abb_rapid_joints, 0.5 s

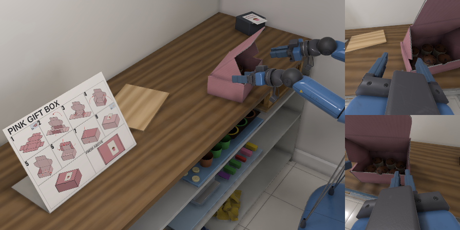R joints -19 -15 122 -22 -40 10, 533 -119 150, 94 6 -34, 14 -97 20, 16. L joints -11 -7 112 1 -36 -16, 592 118 138, 92 -18 -35, -27 -93 -23, 78. Torso joints 706. Base. Camera 119 1648 1105, 37 -72 -59, -89 -46 0
T_ROB_R: MoveAbsJ [-18.8,-15.0,121.9,-22.2,-39.5,10.4], vmax, fine, tool0;
T_ROB_R: g_MoveTo 15.7;
T_ROB_L: MoveAbsJ [-10.6,-6.5,112.4,1.2,-36.0,-15.6], vmax, fine, tool0;
T_ROB_L: g_MoveTo 78.2;
Set_torso [705.9];
Set_base [0.0,0.0,0.0];

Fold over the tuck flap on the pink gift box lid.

T_ROB_R: MoveAbsJ [-24.4,-20.1,133.4,-18.5,-48.4,-14.7], vmax, fine, tool0;
T_ROB_R: g_MoveTo 39.7;
T_ROB_L: MoveAbsJ [4.4,3.0,107.4,35.1,-57.0,-74.0], vmax, fine, tool0;
Set_base [0.2,0.0,0.0];
